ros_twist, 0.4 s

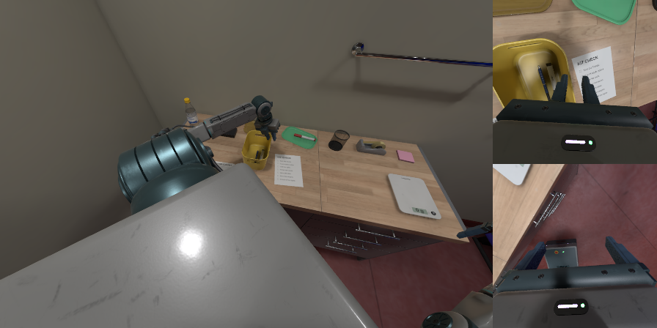R 725 -239 214, 0 0 -100, 0 -100 0, 110. L 536 524 149, 32 -11 -94, 48 -84 26, 25. Camera 95 65 748, 32 51 -80, 85 -53 0

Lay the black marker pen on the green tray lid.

right_twist: {linear: {x: 0.000, y: 0.000, z: 0.000}, angular: {x: 0.00, y: 0.00, z: 0.00}}
right_gripper: {position: 0.110}
left_twist: {linear: {x: -0.092, y: 0.000, z: -0.006}, angular: {x: -0.21, y: 0.07, z: 0.36}}
left_gripper: {position: 0.025}
